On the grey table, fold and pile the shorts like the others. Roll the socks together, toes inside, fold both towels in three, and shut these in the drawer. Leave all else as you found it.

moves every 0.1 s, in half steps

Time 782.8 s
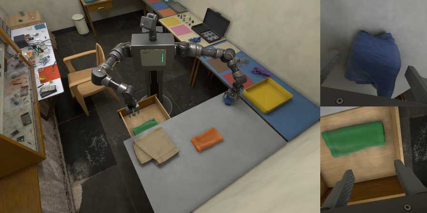C556 R444786417500600500413500451066e393693440 L674813479500600500410500544110e643711521

L500536500
L500530500
L500520500
L500510500
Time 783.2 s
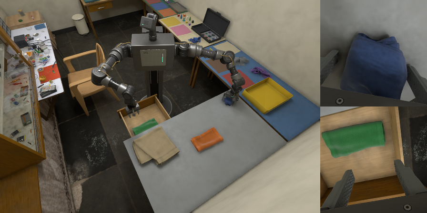C556 R444786417500600500413500451066e393693440 L674819479500600501410500544110e642713518

hold
hold
hold
L500500500500500500497
L500500500500500500496
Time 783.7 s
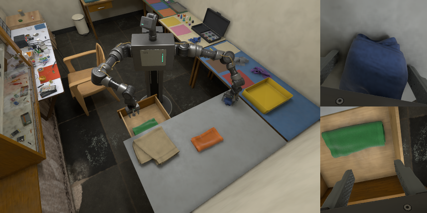C556 R444786417500600500413500451066e393693440 L674820479500600500410500544107e642713518

hold
L499498501500500500497
hold
L500500500500500500497
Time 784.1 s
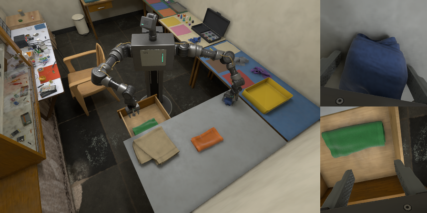C556 R444786417500600500413500451066e393693440 L674820479500600500410500544103e642713518

hold
L500500500500500500497
hold
L500498500500500500497
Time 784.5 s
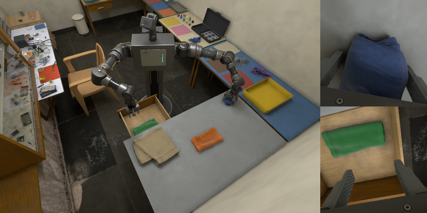C556 R444786417500600500413500451066e393693440 L674820479500600500410500544097e642713518

hold
L499500499500500500497
hold
L499500501500500500497
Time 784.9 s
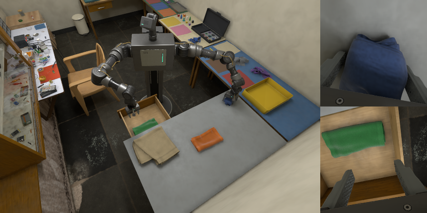C556 R444786417500600500413500451066e393693440 L674820479500600500410500544091e642713518

hold
L500498500500500500497
hold
L500500500500500500497
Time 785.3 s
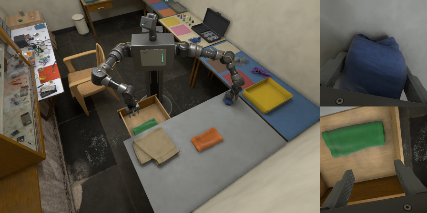C556 R444786417500600500413500451066e393693440 L674820479500600500410500544085e642713518

hold
L499500501500500500497
hold
L500498500500500500497
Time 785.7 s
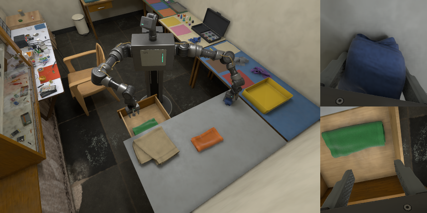C556 R444786417500600500413500451066e393693440 L674820479500600500410500544079e642713518

hold
L500500500500500500497
hold
L500500500500500500497
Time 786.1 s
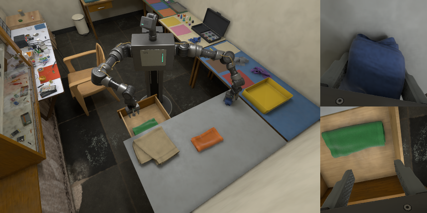C556 R444786417500600500413500451066e393693440 L674820479500600500410500544073e642713518

hold
L500500500500500500497
hold
L500500500500500500497
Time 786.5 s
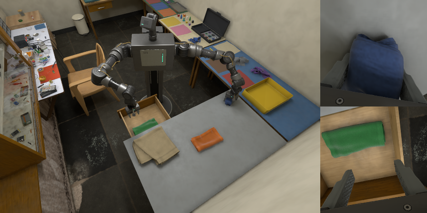C556 R444786417500600500413500451066e393693440 L674820479500600500410500544067e642713518

hold
L499500501500500500497
hold
L500498500500500500497
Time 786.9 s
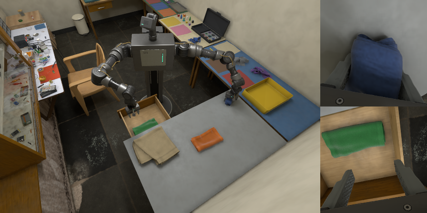C556 R444786417500600500413500451066e393693440 L674820479500600500410500544061e642713518

hold
L500500500500500500497
hold
L499500501500500500497
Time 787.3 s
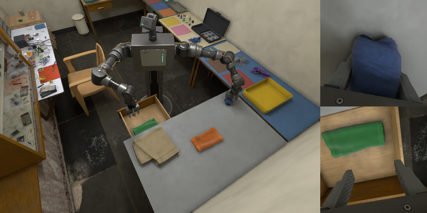C556 R444786417500600500413500451066e393693440 L674820479500600500410500544055e642713518

hold
L500500500500500500497
hold
L500500500500500500497
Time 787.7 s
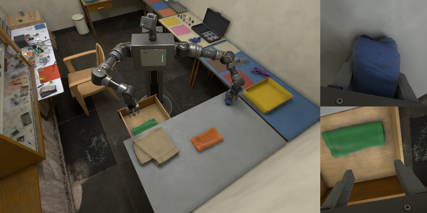C556 R444786417500600500413500451066e393693440 L674820479500600500410500544049e642713518

hold
L500498500500500500497
hold
L500500500500500500497
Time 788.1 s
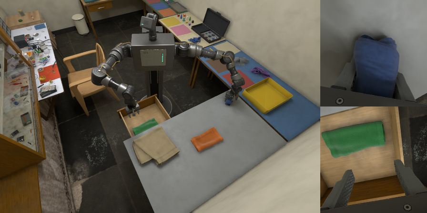C556 R444786417500600500413500451066e393693440 L674820479500600500410500544044e642713518

hold
L500500500500500500497
hold
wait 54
L499500501500500500497
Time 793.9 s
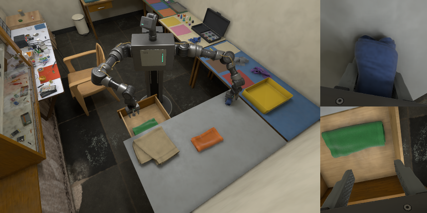C556 R444786417500600500413500451066e393693440 L674820479500600500410500544039e642713518

L499500501500500500496
L500500500500500500509
L500500500500500500497
hold
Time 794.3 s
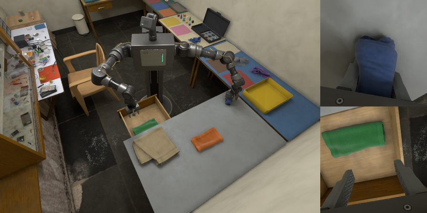C556 R444786417500600500413500451066e393693440 L674820479500600500410500544034e642713518

hold
L500500500500500500497
hold
hold
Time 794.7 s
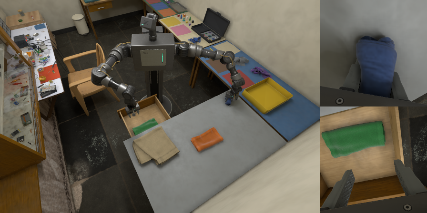C556 R444786417500600500413500451066e393693440 L674820479500600500410500544030e642713518

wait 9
L500492500
L500484500
L500474500
L500466500
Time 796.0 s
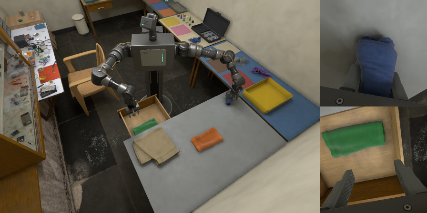C556 R444786417500600500413500451066e393693440 L674818479500600500410500544030e643712519

L500462500
L497462500
L496464499
L493466499499502499500
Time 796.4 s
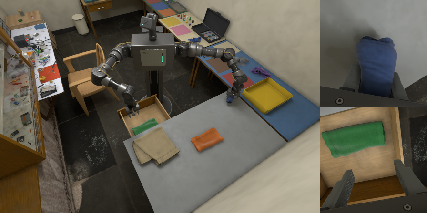C556 R444786417500600500413500451066e393693440 L674810479500600500410500544030e643710523

L487468499499504499500
L482468499500504500500
L477468501501504501500
L474470498500504500500
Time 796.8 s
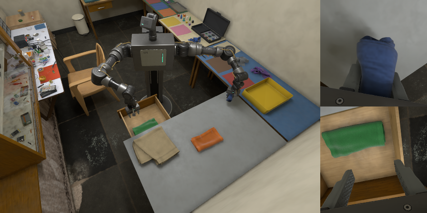C556 R444786417500600500413500451066e393693440 L670803478500600500411500546030e644708527

L476476499500504500500
L482482499
hold
hold
